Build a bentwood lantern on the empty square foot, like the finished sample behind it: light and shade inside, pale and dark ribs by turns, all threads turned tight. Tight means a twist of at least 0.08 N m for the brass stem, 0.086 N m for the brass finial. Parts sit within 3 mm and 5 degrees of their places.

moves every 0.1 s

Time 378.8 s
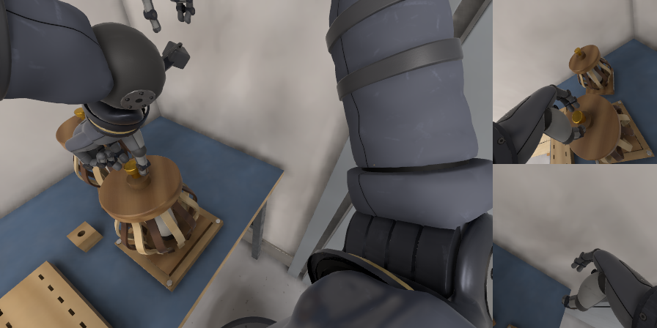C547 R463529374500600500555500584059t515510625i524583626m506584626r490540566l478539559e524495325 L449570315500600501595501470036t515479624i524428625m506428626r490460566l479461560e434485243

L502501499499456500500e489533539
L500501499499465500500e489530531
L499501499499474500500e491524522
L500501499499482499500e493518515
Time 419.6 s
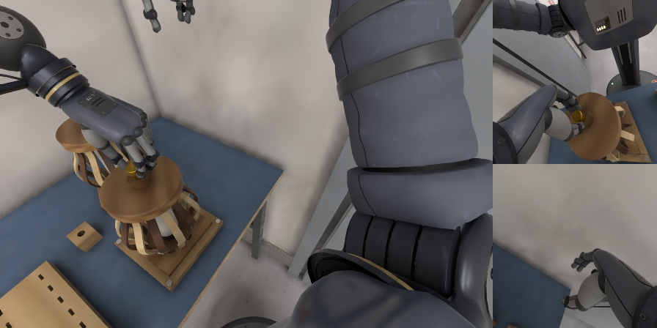C547 R463529374500600500555500584059t515510625i524583626m506584626r490540566l478539559e524495325 L449572315500600500403500523021t515472624i524436626m506436625r490460566l478461559e394530255

L500500500500516500500m500504498r500500497l501500497
L500500500500520500500t500486496i499509497m500505498r500500497l500500498
L501500500500527500500t500485496i498510497m500506498l500500498
L501501500500533500500t499483495i498510497m499507498r499500497l500500498e524502521
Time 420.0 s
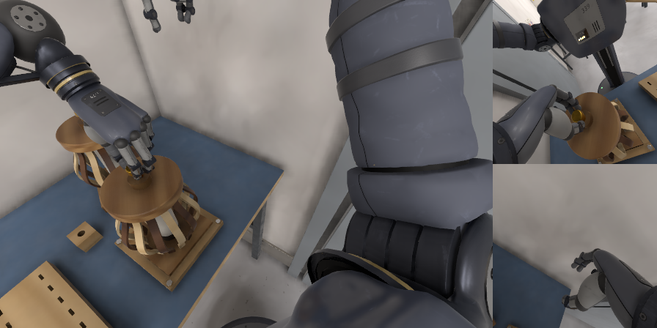C547 R463529374500600500555500584059t515510625i524583626m506584626r490540566l478539559e524495325 L449572315500600500416500554020t518471625i524436626m506436625r491460561l479460556e400533261

L500501500500533501500t497483495r499500497l500499498
L500500500500530501500m500505498l500499498
L500501500500525501500t495484495i499511497r500499497l500499498e519499512
L500501500500518500500e515492507
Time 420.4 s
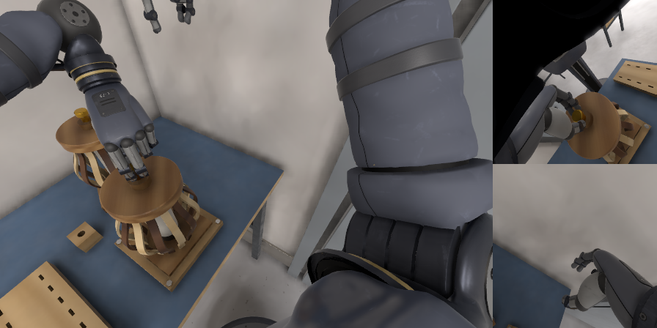C547 R463529374500600500555500584059t515510625i524583626m506584626r490540566l478539559e524495325 L449572315500600500447500585019t519470625i524435626m505438624r490460558l478459553e409533268

L499500500500509500500t494484495l500499498
hold
Li498510497r500499499
hold
Lt495488497i498507498m500505499
L501501500t498496499i500502499m500502499
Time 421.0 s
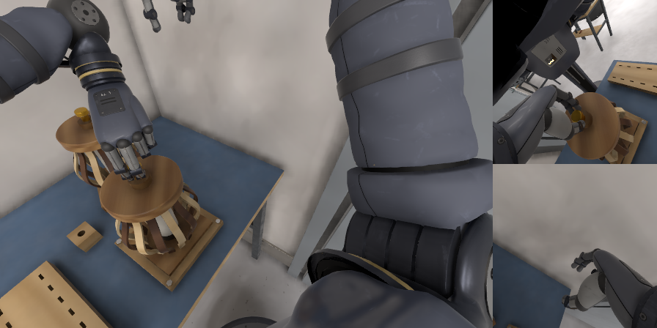C547 R463529374500600500555500584059t515510625i524583626m506584626r490540566l478539559e524495325 L449572315500600500453500588019t518470625i524436626m506436625r490458556l478458551e411531268

Lt500501500i500499500m500499500r500501500
Lt500502500i500498500m500498500
L501499500t500503500i500497500m500497500
L500490500t500504500i500496500m500496500e505486499
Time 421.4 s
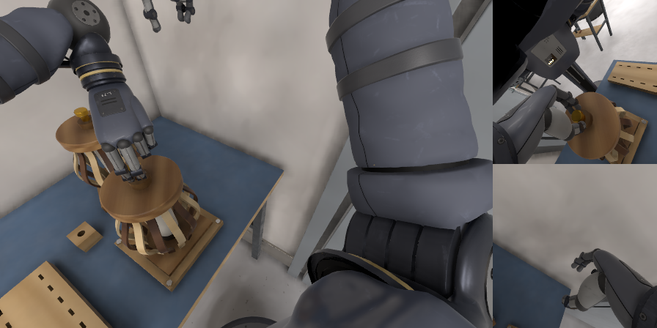C547 R463529374500600500555500584059t515510625i524583626m506584626r490540566l478539559e524495325 L449572315500600500454500589024t518473625i525434626m506434625r490459556l478458551e411531268

L500479500t498511499i500488499m500488500r500501504l500502504e510474497
L500471500t498518499i499482499m500481500l500501503e516465495
L500469498t498519500i499481500m501481501r500500507l501502505e519461492
L500474493500497500500t498513500m501488500r500500505l501500503
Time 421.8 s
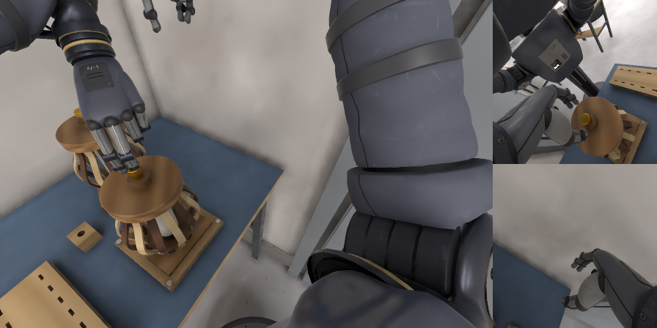C547 R463529374500600500555500584059t515510625i524583626m506584626r490540566l478539559e524495325 L449561315500600500454500589059t516490624i524415625m506415625r490460561l478460555e417517266

L499484487501493500500t499506500i500495500r500500504l500500503
L497497476502488500500r500500502l500500502e465498476
L497507464503483500500r500500502e449506466
L498511455504478500500l500500501e447504456
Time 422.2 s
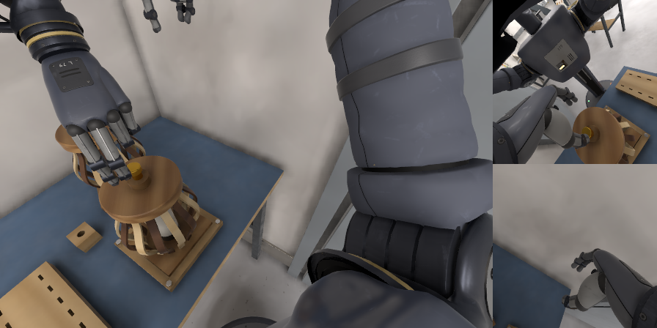C547 R463529374500600500555500584059t515510625i524583626m506584626r490540566l478539559e524495325 L449558307499600503442498582070t515496624i524411625m507410625r490460565l478460558e405514255

L501509450504476500500l500500501e450506450
L504505448502475499500e455513451
L504503449501475499500l501501501e463510449
L504505450499475499500e472502446
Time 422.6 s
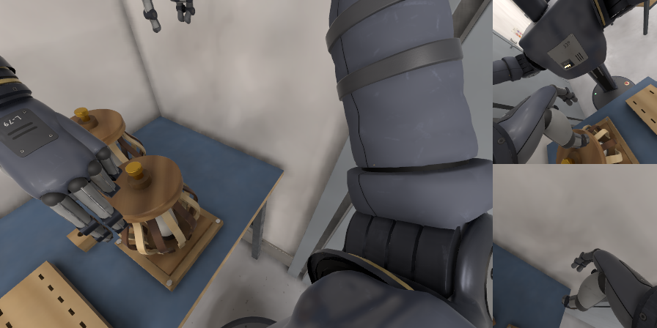C547 R463529374500600500555500584059t515510625i524583626m506584626r490540566l478539559e524495325 L449561286497600507417494556070t515496624i524411625m507410625r490460566l478460559e386517234

L504506450498475498500e478500444
L504506450497476497500e482503443
L503506452496477497500e486505444
L503504460497481497500
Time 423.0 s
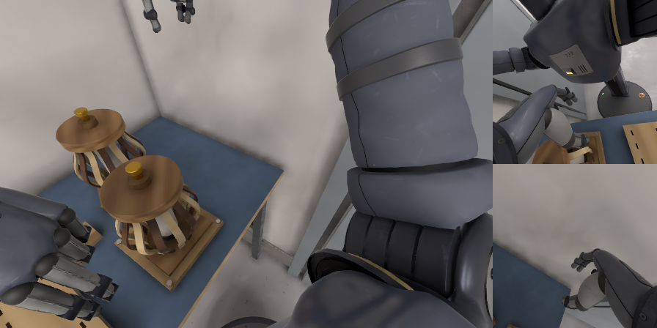C547 R463529374500600500555500584059t515510625i524583626m506584626r490540566l478539559e524495325 L451564262498600502402497518070t515496624i524411625m507410625r490460566l479461560e378518210

L503501471498486498500
L502500485498492499500
hold
hold
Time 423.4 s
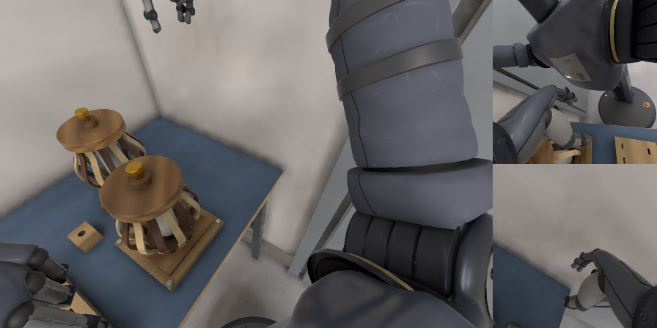C547 R463529374500600500555500584059t515510625i524583626m506584626r490540566l478539559e524495325 L452564254500600500400500504070t515496624i524411625m507410625r490460566l479461560e376519200

hold
hold
hold
hold
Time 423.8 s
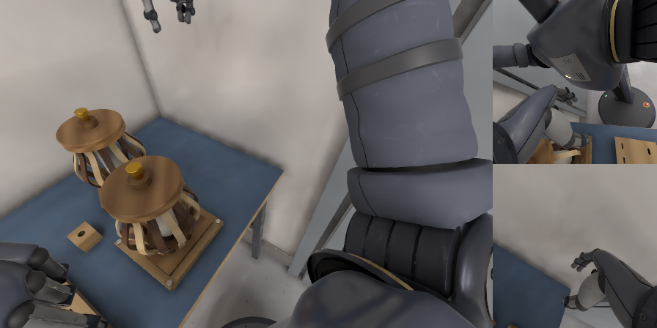C547 R463529374500600500555500584059t515510625i524583626m506584626r490540566l478539559e524495325 L452564254500600500400500505070t515496624i524411625m507410625r490460566l479461560e376519200

L500500500
hold
hold
hold
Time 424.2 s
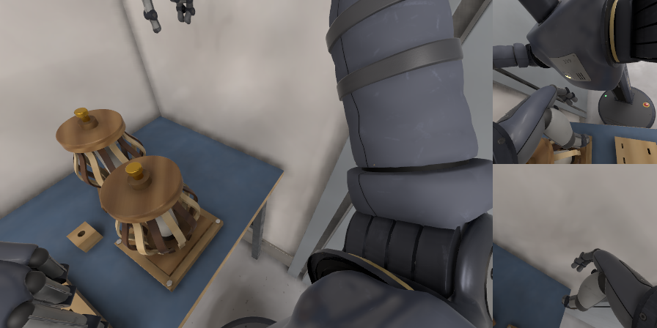C547 R463529374500600500555500584059t515510625i524583626m506584626r490540566l478539559e524495325 L452564254500600500400500505070t515496624i524411625m507410625r490460566l479461560e376520200

hold
hold
hold
hold
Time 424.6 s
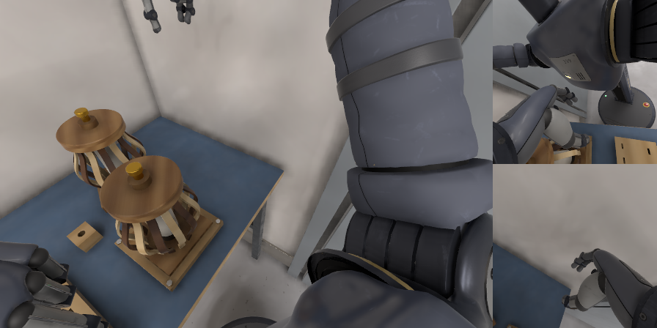C547 R463529374500600500555500584059t515510625i524583626m506584626r490540566l478539559e524495325 L452564254500600500400500505070t515496624i524411625m507410625r490460566l479461560e376520200

done
